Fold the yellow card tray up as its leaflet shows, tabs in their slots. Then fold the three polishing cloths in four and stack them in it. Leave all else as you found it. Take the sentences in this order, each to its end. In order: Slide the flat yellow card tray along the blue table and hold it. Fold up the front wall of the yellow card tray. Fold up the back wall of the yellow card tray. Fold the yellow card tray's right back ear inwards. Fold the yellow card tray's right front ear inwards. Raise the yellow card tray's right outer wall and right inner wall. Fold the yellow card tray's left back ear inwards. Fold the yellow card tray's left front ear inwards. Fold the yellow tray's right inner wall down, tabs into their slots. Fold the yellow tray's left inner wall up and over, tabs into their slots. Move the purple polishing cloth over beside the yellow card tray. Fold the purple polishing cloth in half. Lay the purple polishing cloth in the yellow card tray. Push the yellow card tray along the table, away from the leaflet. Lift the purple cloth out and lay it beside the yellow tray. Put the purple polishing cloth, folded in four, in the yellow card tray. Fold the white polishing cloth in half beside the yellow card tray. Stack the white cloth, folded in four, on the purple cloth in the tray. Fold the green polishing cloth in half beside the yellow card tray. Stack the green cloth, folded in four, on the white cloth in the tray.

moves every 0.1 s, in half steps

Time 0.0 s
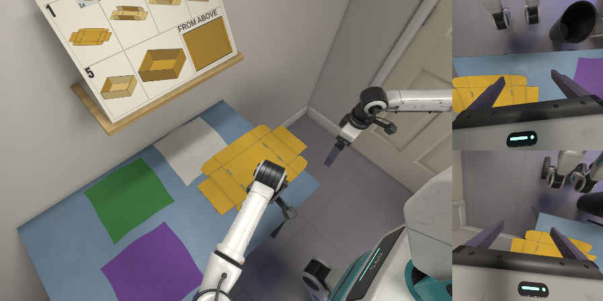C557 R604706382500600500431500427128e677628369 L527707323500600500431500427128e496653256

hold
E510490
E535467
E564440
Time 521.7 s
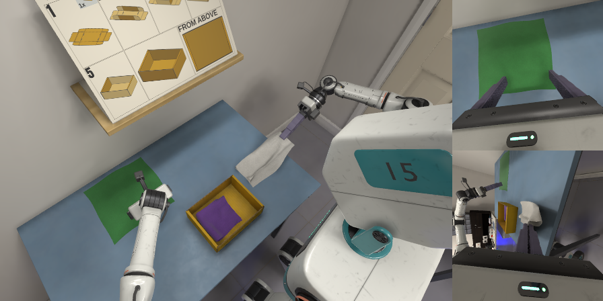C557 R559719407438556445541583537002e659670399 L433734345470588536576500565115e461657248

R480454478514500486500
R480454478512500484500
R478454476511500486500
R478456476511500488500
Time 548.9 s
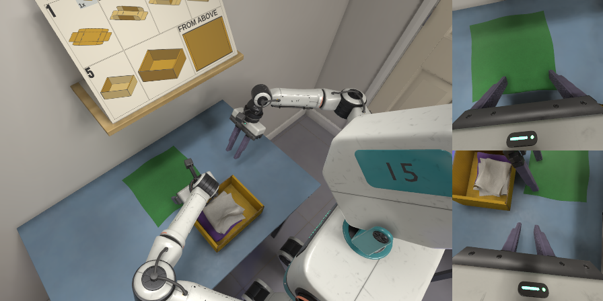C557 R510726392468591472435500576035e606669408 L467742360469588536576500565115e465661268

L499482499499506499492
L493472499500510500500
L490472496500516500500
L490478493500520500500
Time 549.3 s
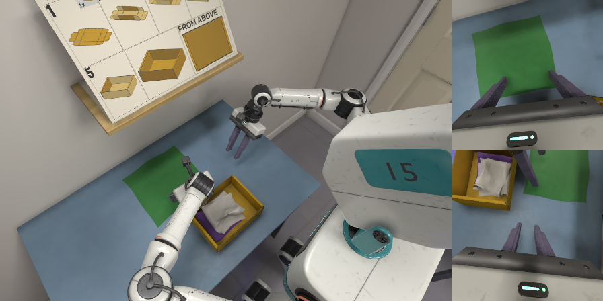C557 R510726392468591472435501576035e606670408 L465736360473588538582500557115e464659264

L489484492500524500500
L487490490499526499500
R499500499 L487494488499526499500
R493502493 L487494488499526501500
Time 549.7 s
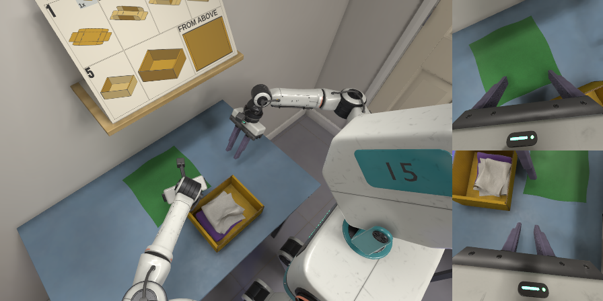C557 R509726392468591472436500576035e606669408 L463734357481589542592500540107e462658257

R486504489500498500500 L487494488499526501500
R481504485 L487494488499526499492
R478504482 L487496488499526499500
R476504479 L487494488500526500492
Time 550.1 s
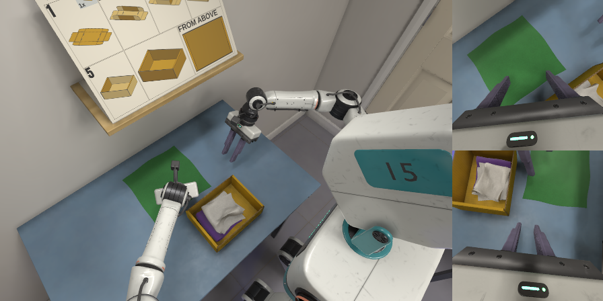C557 R505727388468591472435501576035e602670407 L460733355490589544598501521091e461659252

R471506478 L487494485500526500500
R470506476501498501500 L487496485499526499492e500496483
R471506478e476498491 L487496488497526500500e501496484
R473504476 L488496489499526501492
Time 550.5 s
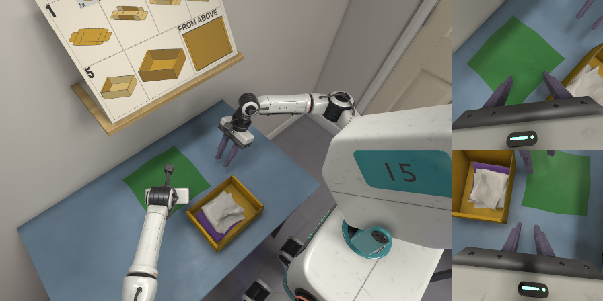C557 R499728383468591472434500575035e596670405 L457731352499589545600501501075e461659247

R471502475 L488500486500526500500
R470506477 L488504486500526500492
R470506477500498500500 L490504487497526500500
R471506475 L491504489497526500492
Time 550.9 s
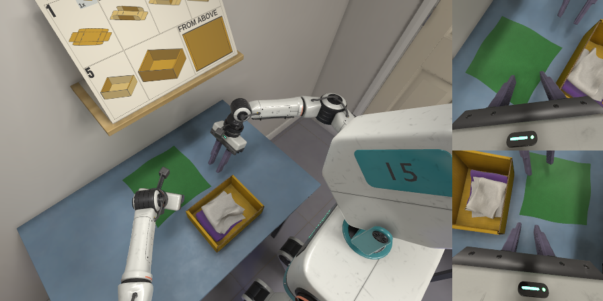C557 R492729378468591472433500575035e589670402 L455732349508590543598501481059e461661246

R471506475 L493506490500526500500
R470506477 L491510489500526500492
R470504477 L490508487500526500500
R471506478 L493508487497526500493
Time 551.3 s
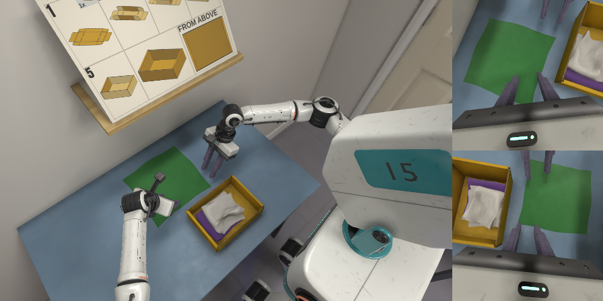C557 R486730373469591472433500574035e582671399 L453734346516590541592500462044e461664246

R473508476 L491506489499526501500
R473510476500498500500 L491506489500526500497
R471512478 L490508487499526499495
R473516479 L490508487497526500500
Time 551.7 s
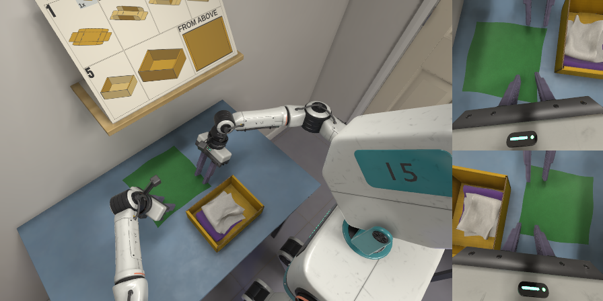C557 R479733368469591471433500574035e576672395 L451735343524590536583500444039e461666249

R476518479 L491508489499526501497
R477520481 L491510489499526501500
R478520482 L491510489500524500500
R484522488 L493512490500520500500
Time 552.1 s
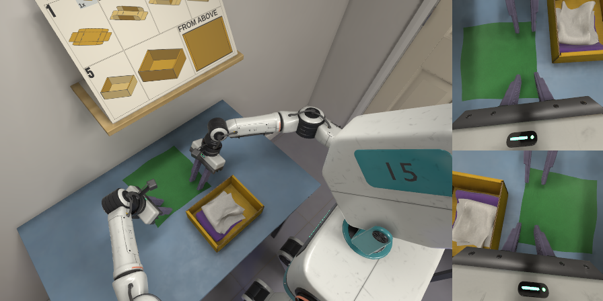C557 R475737364469591471433500574035e571674390 L449737341530590530571500429036e461668253

R490520493 L494516492499516501500
R491516497 L491518494
R491512497 L489516497
R496510499 L496512499500500500500
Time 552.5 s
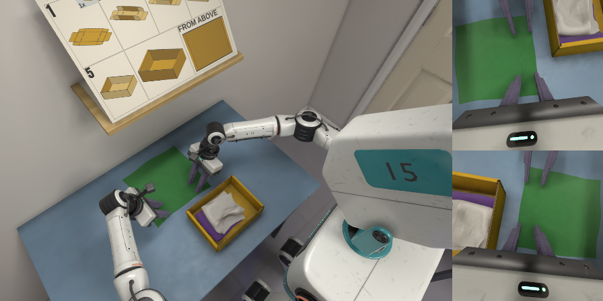C557 R473741363469591471433500574035e569676388 L447741340532591528567500426036e462670255

R504508501 L504508501
L507504501
hold
hold
hold
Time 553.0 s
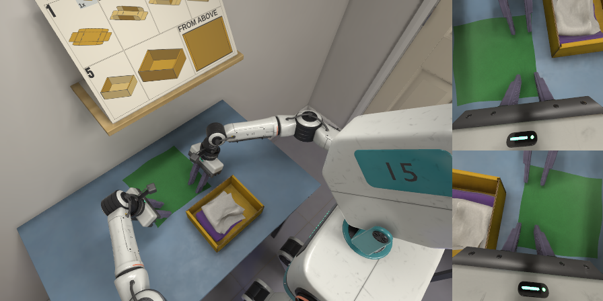C557 R473741363469591472433500574035e569676388 L448742340532591528567500426036e462670255

L500500500500500500497
hold
R500502500 L500502500
R501504499 L500504500
R501506499 L500506500
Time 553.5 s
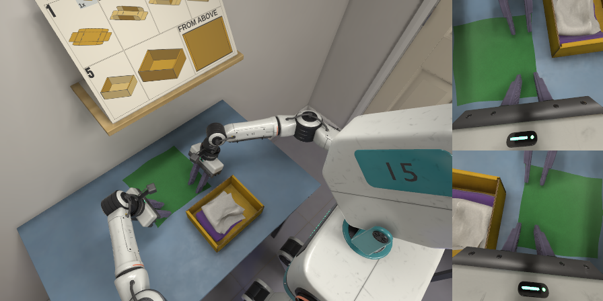C557 R473742363469591472433500574035e569676389 L448742340532591528567500426033e462670255

R500508500
R500510500500500500500 L500508500
R500510500500500500497
R500510500500500500496
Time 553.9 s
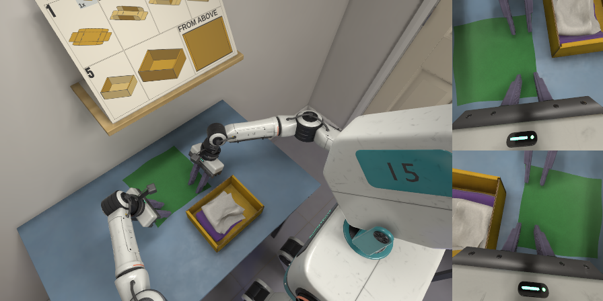C557 R473742363468590472433500574035e569676389 L448742340531591528567500426033e462670255

R500508500500500500509
hold
hold
hold
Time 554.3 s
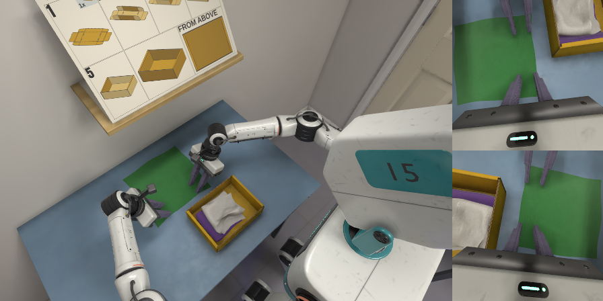C557 R473742363468590471433499574034e570677389 L448742340532591528567500426033e462670255

hold
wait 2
R500508500501500499492 L499510499499500499492
hold
hold
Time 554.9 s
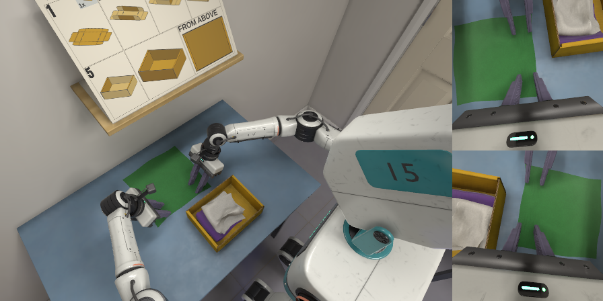C557 R473742363468590472433499574034e569676389 L448742340532590528567500426025e462671256

L501510499499500501493
hold
R501508501500500500492
hold
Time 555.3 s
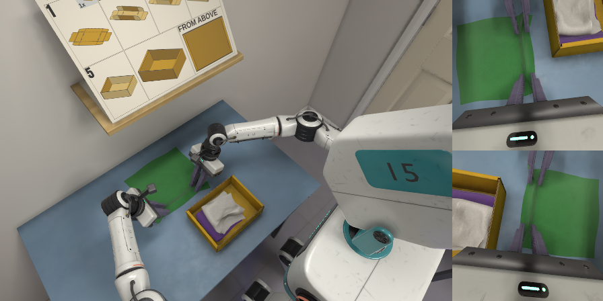C557 R473742363468590472433499574018e570677389 L448742340531591528567500426018e462670255

hold
hold
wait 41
R500508500500500497492 L501510499499500499492
hold
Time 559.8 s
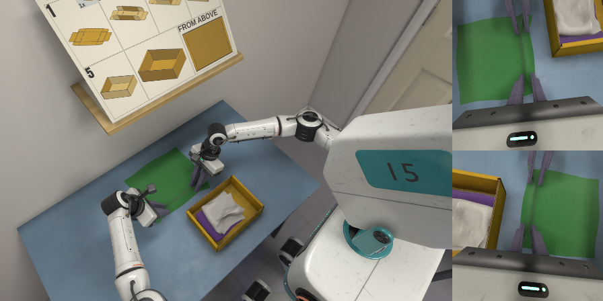C557 R473742363468590471433500574018e570677389 L448742340532591528567500426019e462670255

R501508501501500499500
hold
R501508501501500499495 L500510497499500499496
R500508500501500499496
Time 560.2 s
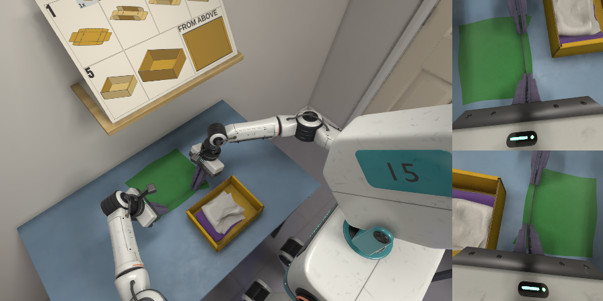C557 R473742363468590472433499574003e570676389 L448742340532590529567500426003e462671255

R500508500501500499497 L499510499499500501497
hold
hold
hold
R499508501499500499497
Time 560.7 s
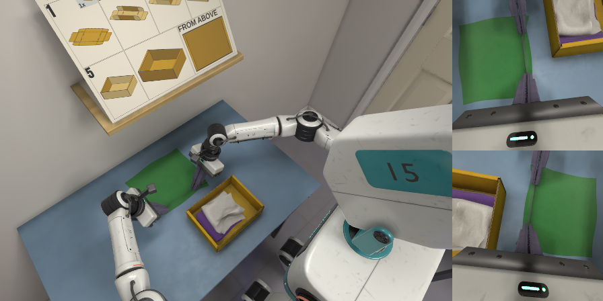C557 R473742363468590472433499574002e569676389 L448742340531591529567500426002e462671255

hold
hold
R501508501
hold
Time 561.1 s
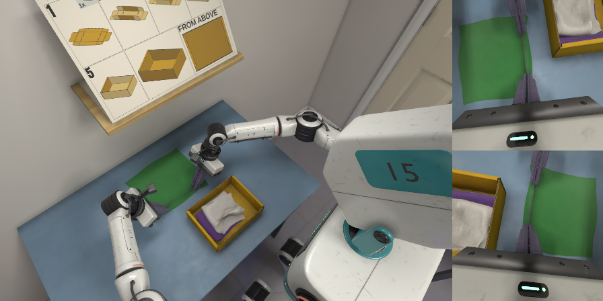C557 R473742363468590471433500574002e569677389 L448742340531591529567500426002e462671255

hold
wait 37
R503500503 L500500497
R504488504 L500488497
R504470504501500499500 L500470500
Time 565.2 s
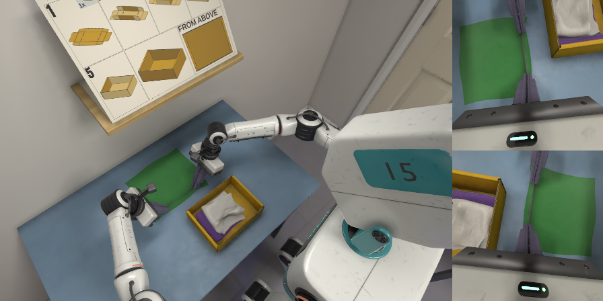C557 R474740363468590471433500574002e570676389 L448740340532591528567500426002e462670255

R506456506 L501454501
R507444507 L504442504
R511436508 L509434506
R516432510 L511430508
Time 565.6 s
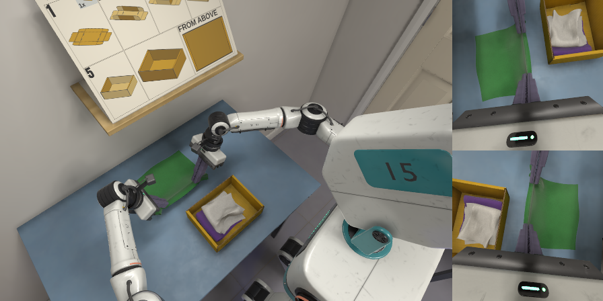C557 R476727364468591472433500574002e571670391 L450727341532591528567500426002e461665254

R520434511 L516432510
R523434514 L520434511
R526436517 L524436515
R530440521 L527436518
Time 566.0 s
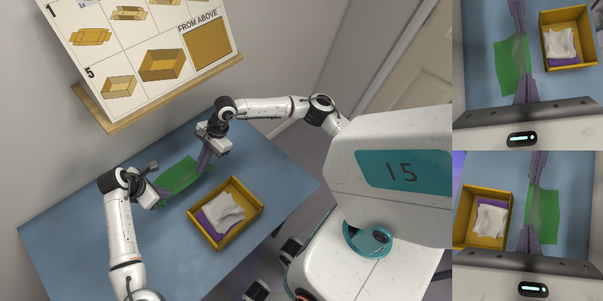C557 R481713367468591472433499574002e575663395 L455713344531591528567500426002e462659256

R533442521 L529438519
R533442523 L532442522
R536444526 L533444523
R537446530 L534446528e510466527
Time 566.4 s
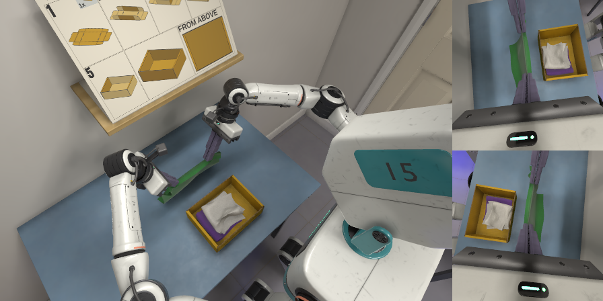C557 R488700372468590472433499574002e581657398 L462700350532591528567500426002e463653259

R539450532 L537448530
R542454535 L540452533
R545460537 L542458535
R547470540 L546468539
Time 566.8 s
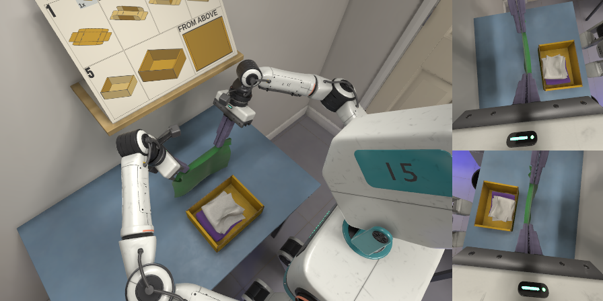C557 R497690380468590472433499574002e589654402 L472691357532591528567500426002e466647266

R549480544 L549478544
R552488547 L550486546
R552492547 L550490546
R555494547 L550492546500500500500
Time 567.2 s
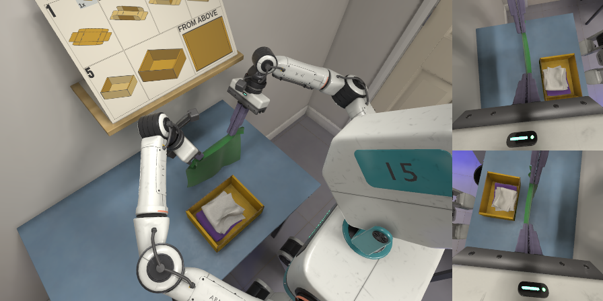C557 R508688390468590472433500574002e599653405 L483688367532591528567499426002e470645275

R553494549 L552494547
R553496549 L552496547
R555498547 L553498546
R555500544 L553498543
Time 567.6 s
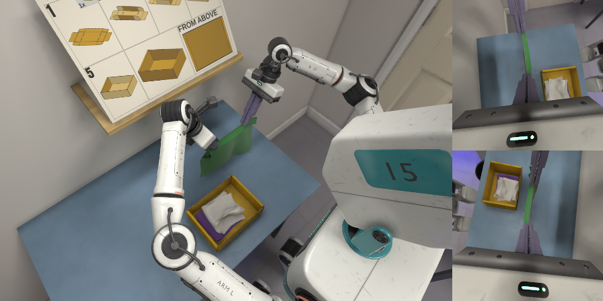C557 R520687400468590472433500574002e609655408 L495688377532591528567499425002e476644284

R556500543 L555498541
R559500540 L556498540
R561500537e548498502 L559500537e533488535
R564502531 L561500529
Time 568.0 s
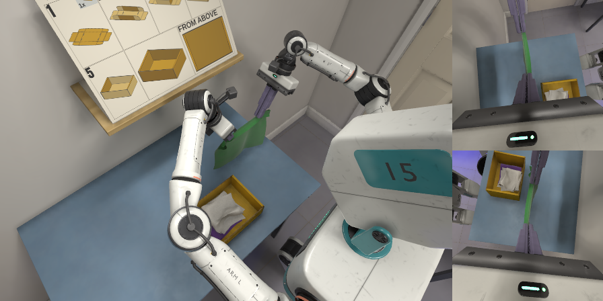C557 R533687409468590472433500574002e619656409 L507688386532591528567499425002e482642293

R567500520 L564500517
R568500502 L565500499
R566500486 L565498482
R562500471 L559498468
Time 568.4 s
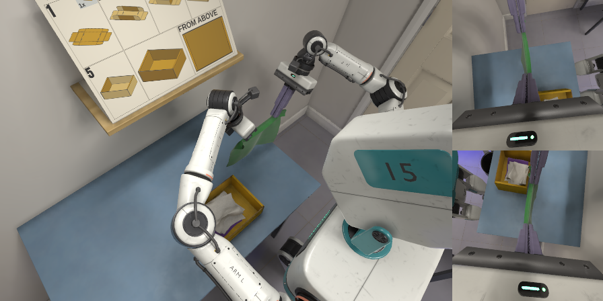C557 R547687408468590472433499574002e633657408 L522687385531591528567500426002e484640294

R559502459500500497500 L554500458
R553502454 L551502452
R550502451 L550502448
R550504451 L547502445
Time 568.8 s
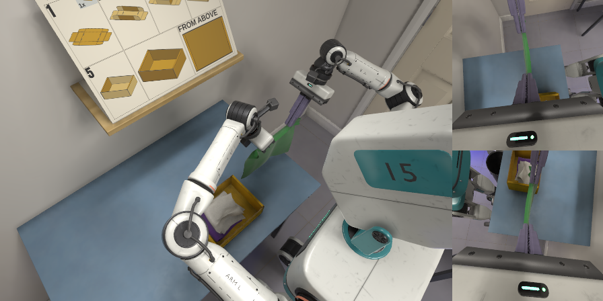C557 R559687398468591472433499574002e645659405 L533688375532590529567500426002e481638289

R549504450 L546504447
R544502454 L543504450
R540502458 L537502455
R533502463 L532502461e498484487
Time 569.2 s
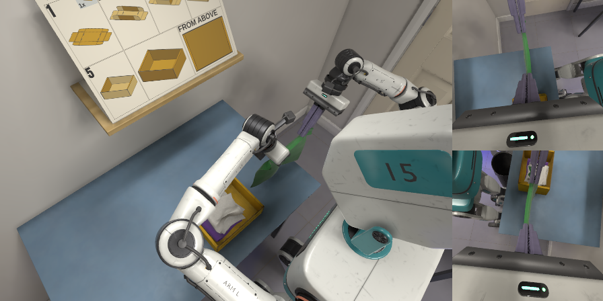C557 R568688388468591472433499574002e656660401 L543688365532590529567500426002e479635284

R528502468 L526502464e500484489
R522502474 L521502470e500488492
R519502480 L517502477
R514500486 L511502483
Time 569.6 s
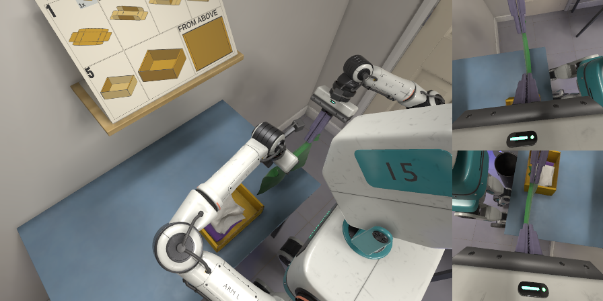C557 R573689382468591472433500574002e661661398 L547689360532590528567500426002e479633282

R508500491 L507500487
hold
hold
hold
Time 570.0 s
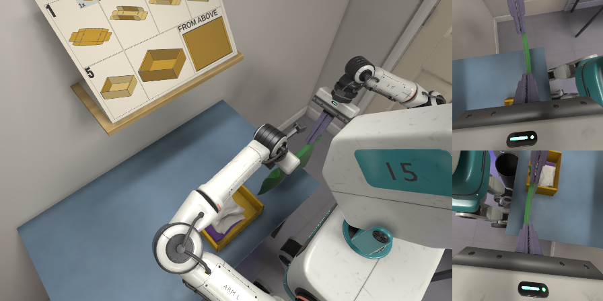C557 R573689382469591472433500574002e662661397 L548689359532590528567500426002e479632282

hold
hold
hold
hold
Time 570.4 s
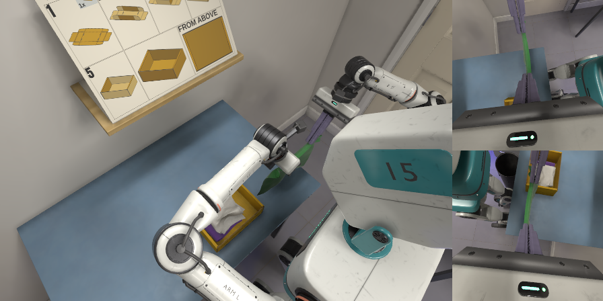C557 R573689382469591472433500574002e662661397 L548689359532590528567500426002e479633282

hold
hold
hold
hold
hold
